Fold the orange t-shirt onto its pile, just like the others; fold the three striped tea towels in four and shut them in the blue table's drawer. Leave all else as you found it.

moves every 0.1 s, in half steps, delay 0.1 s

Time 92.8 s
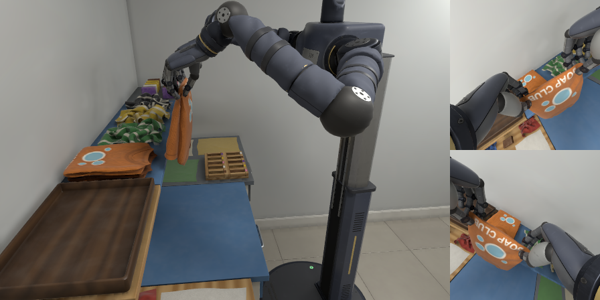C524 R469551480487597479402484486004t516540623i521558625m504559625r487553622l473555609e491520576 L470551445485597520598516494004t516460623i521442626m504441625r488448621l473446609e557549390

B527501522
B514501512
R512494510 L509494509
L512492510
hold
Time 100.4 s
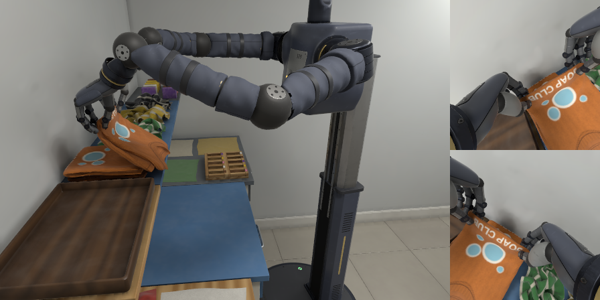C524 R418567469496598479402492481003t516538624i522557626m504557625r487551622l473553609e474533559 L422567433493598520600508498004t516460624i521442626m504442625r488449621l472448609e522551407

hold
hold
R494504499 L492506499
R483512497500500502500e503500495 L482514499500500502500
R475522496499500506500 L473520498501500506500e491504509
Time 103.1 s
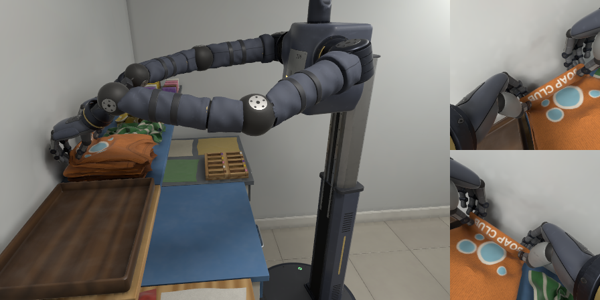C524 R399586466478595477405474481010t516536624i521560625m504561625r487558622l472559609e476544551 L402586431475595519597526499009t515464624i521440625m504439625r488443621l472440609e516558418

Rt500497500i500502500m500501500 Lt500504500i500498500
Rl500503500 Lt500501500
R500498500t500501500 L502498500t500499500
R502484500501500504500 L502484500499500504500
R504466501500500510500 L504468499498500510500
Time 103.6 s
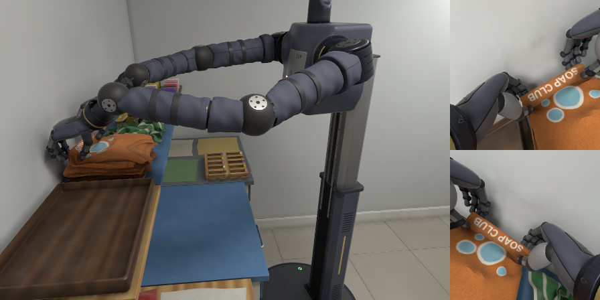C524 R399586466478595477405474481021t515529624i521565625m504564625r487564622l472567609e476544551 L402586431475595519597526499021t515471624i521435625m505436625r488436621l473433609e516558418

R509460503499500516500 L508460501499500516500
R514462502497500523500e492484524 L512462502497500523500
R520466501498500527500 L519464503498500525500
R523468503498500525500 L523470503498500525500e539518464
R514482502498500514500 L516480501499502516500
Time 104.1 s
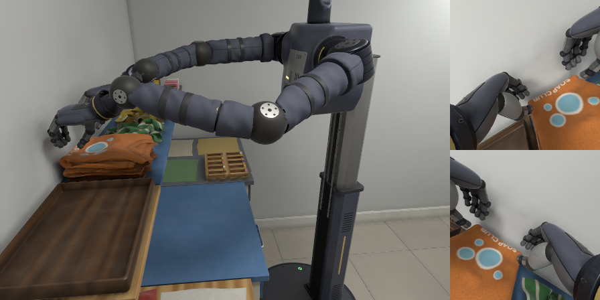C524 R400577467464590476410460482020t515529624i521565625m504564625r487565622l472567609e475541557 L403577431461591517592540498020t515471624i521435625m505436625r488436621l473433609e522562411

R504496501
hold
hold
hold
hold
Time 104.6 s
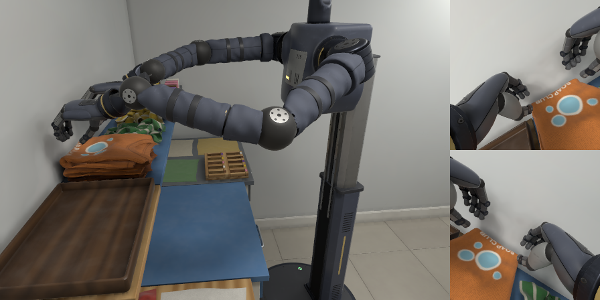C524 R403574467456587475414452482020t515529624i521565625m504564625r487565622l472567609e474540559 L406574431453587517588548497020t515471624i521435625m505436625r488436621l473433609e526563407

R504498499
R504498499 L502498500
hold
hold
R510494523502498500500t500496500i500504500m500504500r500505500l500504500 L513494516t500504500i500496500m499496500r500495500l500496500
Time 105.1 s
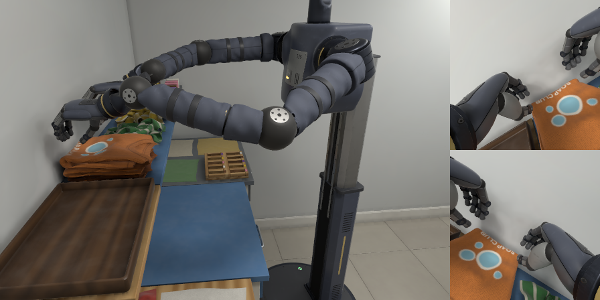C524 R403574467456587475414452482020t515529624i521565625m504564625r487565622l472567609e474540559 L406574431453587517588548497020t515471624i521435625m505436625r488436621l473433609e526563407

R523490547504496499500t500495500m500505500l500505500 L525490533496502499500t500505500i500495500m499495500l500495500
R535488569506496497500i500504500 L538488549493506495500m500496500r500496500
R541488583507494495500e500478589 L546488560493508493500e505500493
R542490587509492495500e504476592 L546490564493508495500e509502493
R543494582510492496500e510482590 L546494562491506495500e507500493
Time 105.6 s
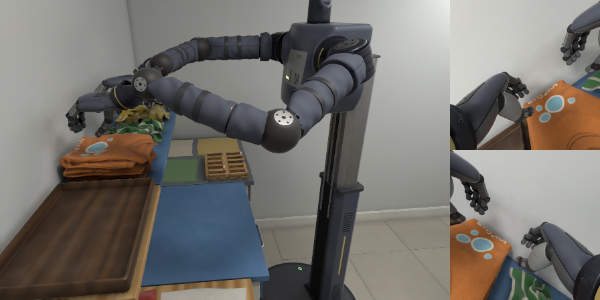C524 R410571480459588477414454477029t515524624i521569625m504569625r487569622l472572609e473537575 L413572441456589515589545492029t515475625i521431625m504431625r488431621l473428609e528564405

R545498578510494496500e515484587 L546498560491506493500
R544500576509492495500 L546498560493508493500
R544502576511490492500 L546498564493510493500
R546504576511490492500 L547502566493512491500
R546512576511490490500 L547512568492512489500
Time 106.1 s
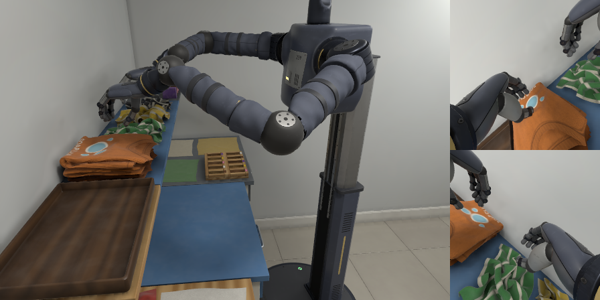C524 R423571502464592482415460467030t515524624i521569625m504569625r487569622l472572609e478534599 L427571457461592511590540483030t515475624i521431625m504431625r488430621l473428609e529564405

R546522574511488490500e536492575 L547522568492512489500
R545534570511486490500 L547534568492514489500
R547542566511486490500 L547542566492514489500
R544546560509488491500 L542544560494512489500
R539542553509490491500 L537542555494512489500
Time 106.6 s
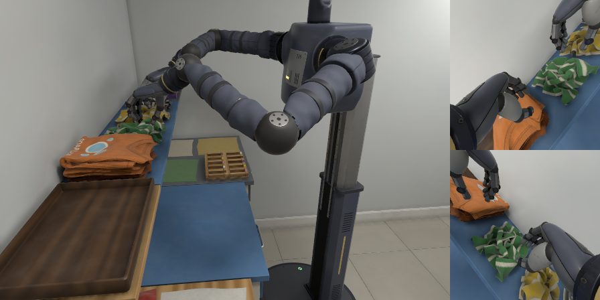C524 R436579522473596488417471453030t515524624i521569625m504569625r487569622l472572609e489534619 L440578476472596507590529469030t515475624i521431625m504431625r488430621l473428609e527566408

R533536541507490493500 L531536546495510493500
R525528531505492495500 L523528533497506494500
R513516516 L513516518
hold
hold
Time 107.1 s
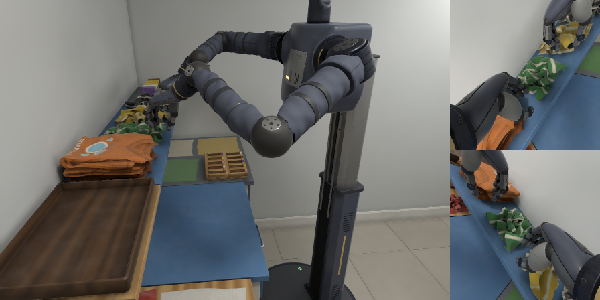C524 R444587533479597491419477446030t515524624i521569625m504569625r487569622l472572609e496536628 L448587487478597505590522461030t515475624i521431625m504431625r488430621l473428609e525570412

hold
hold
hold
hold
hold
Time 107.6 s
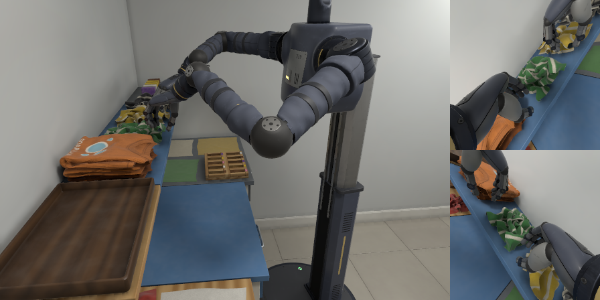C524 R444587533479597491419478446030t515524624i521569625m504569625r487569622l472572609e496536628 L448587487479598506590522461030t515475624i521431625m504431625r488430621l473428609e525570412

R498500500
hold
hold
hold
R500500498502492498500 L498500502498508498500
R497500496506484497500 L494500503493518497500
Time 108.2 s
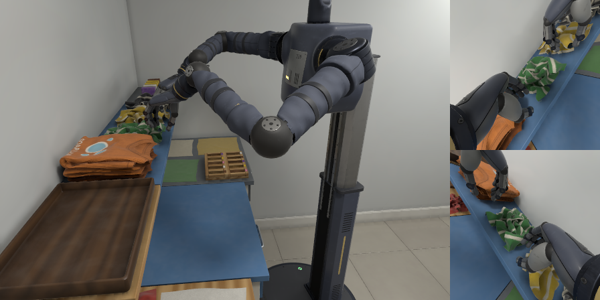C524 R444587533479597491419478446030t515524624i521569625m504569625r487569622l472572609e496536628 L448587487478598506590522461030t515475624i521431625m504431625r488430621l473428609e525570412

R495502495508476497500 L491502505493526497500
R493506493508470497500e497484496 L489506506493530497500
R493508493508468499500e495486493 L489508506491530497500
R493510493508468499500e492486489 L489512508491530495500
R495512493510470496500e490492489 L491514507491532495500
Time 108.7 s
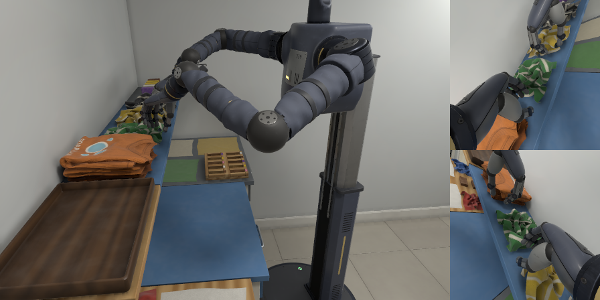C524 R443589531484598493434484427030t515524624i521569625m504569625r487569622l472572609e495533627 L446588488482598503578516440030t515475624i521431625m504431625r488430621l473428609e523566413

R493514493510470496500e488494486 L491514505491532497500
R493516493508468497500 L491516505493532497500
R495516493508468499500 L491518505493530495500
R495520495508474499500 L493520505493524497500
R495522495506482499500 L495522507494520499500
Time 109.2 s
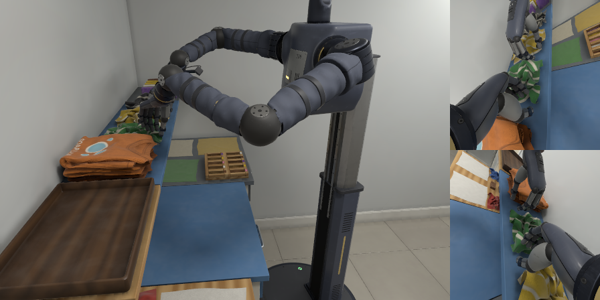C524 R441593529488599497458492410030t515524624i521569625m504569625r487569622l472572609e492532623 L443593490487599500557508418030t515475624i521431625m504431625r488430621l473428609e519564417

R497526494502490500500 L495528505
R497528494 L494528503
R499526496 L498526500500500500500
R500520498 L498520500
R500510498
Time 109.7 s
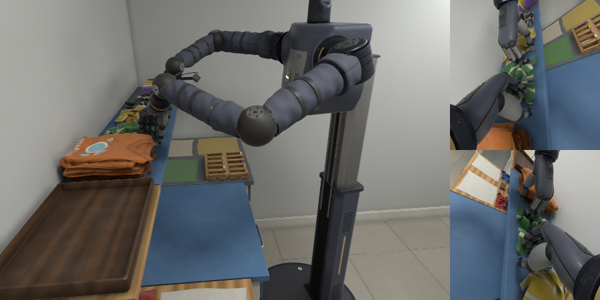C524 R440600528489599499466495406030t515524624i521569625m504569625r487569622l472572609e489535620 L442600491488599499549505413030t515475624i521431625m504431625r488430621l473428609e518566420

hold
hold
R500500500 L500502500
R500504500 L500506500
R500508500 L498508500
hold
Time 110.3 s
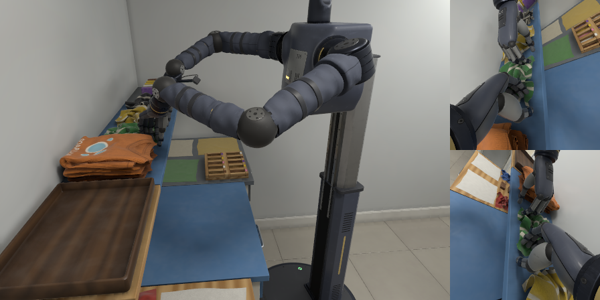C524 R440601528488599499466495406030t515524624i521569625m504569625r487569622l472572609e489536619 L442602491488599499549505413030t515475624i521431625m504431625r488430621l473428609e518567420

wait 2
Rt500503500i500497500m500497500r500497500l500497500 L500502500t500497500i500503500m500503500r500503500l500503500
R500502500t500506499i500498500m500499500r500494500l500494500 Lt501494499i500502500m500501500r500505500l500505500
Rt501512497i500495499m500497499 L500504500t500498500i500503500m500502500r500502500l500502500
R498502500t500503500i500499500m500499500r500496500l500496500 Lt501494499r500504500l500504500
R498502500t500505499i500497499m500498499 Lt501490498i500505499m500502500
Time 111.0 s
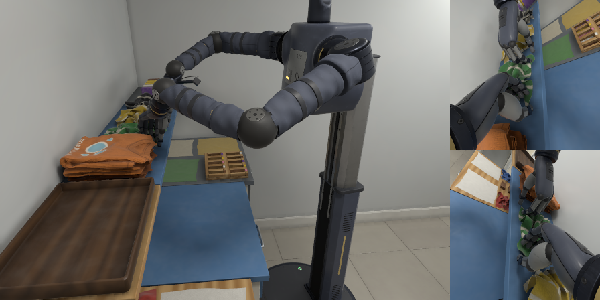C524 R440602528488599499466495406021t515530623i521567625m504567625r487565622l472567609e489536619 L441602491487599499549505413024t515472624i521433625m504433625r488434621l473432609e518567420

R500502500t501511497i500493498m500496499r500498500l500498500 Lt502482495i499509498m500505499r500504500l500504500
R500502500t500499500i500501500m500500501 Lt502480493i499511497m500506498
R500502500t500505499i500497500m500499500r500498500l500498500 L500502498t501488496r500503500l500503500
R500502500t501510497i500494499m500497499 L500502498t499501501i500501500m500501500r500503500l500503500
L500504500t499511504i501496501m500499501l500503500
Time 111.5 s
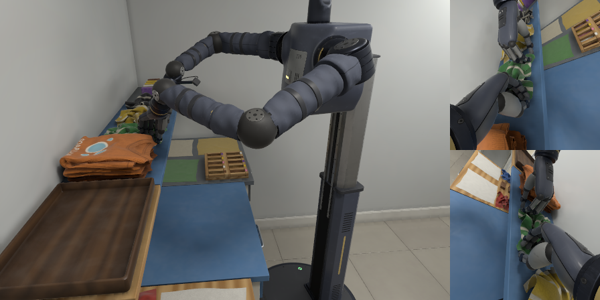C524 R440603528488599499466495406012t516536622i521563624m504564625r487562622l472564609e489536619 L441603491488599499549505413000t517453619i520443623m504439623r488439621l472437609e518568420

Rt500506498i500496499m500497499r500498500l500498500 L500506500t499511504r500502500
R498504500t500498501i500499500m500499500r500497500l500498500 Lt499513503i501494502m500497501r500495500l500495500
Rt499495502i500500501m500500501l500498500 L500508500t499511503i500493503m500497502
R500500500i500501501 L498502500500500500500t499511503
Rr500499500l500499500 Lt500510502i500494502
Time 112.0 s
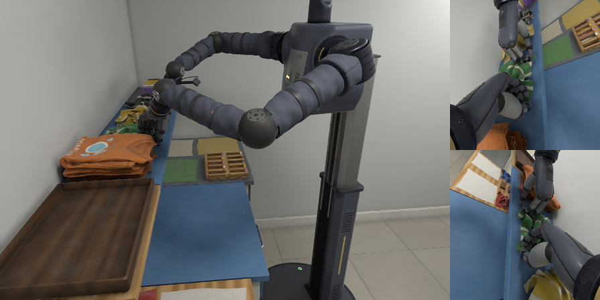C524 R440603528488599498466494406003t516542621i521559624m504561624r487558622l472561609e489537619 L441603491487599499549506413011t515464623i521439625m504437625r488437621l472435609e518568420

Ri500499500m500499500r500499500l500498500 L498504498t500508501
Rt500501500 Lt500507501
Lt500506501m500501499
R498502500t500502500i500499500m500499500r500499500 Lt500498501i500505500m500506500r500505500l500505500
R498504500t501507498i500496499m500497500 L500506498t500496500i500507499
